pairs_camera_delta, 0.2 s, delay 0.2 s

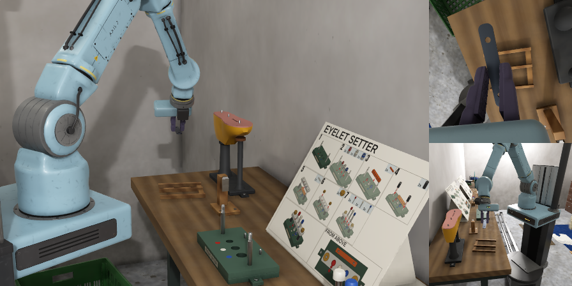R -101 -49 1678, -9 74 66, 98 -4 18, 14. Base. Camera 1341, 1 -97 -24

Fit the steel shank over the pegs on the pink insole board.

position x=+75 y=-47 z=+34 rotation rx=-0.3 ry=-3.6 rz=-1.0 grip=-14 | base forward=+0 left=+0 turn_left=+0.0
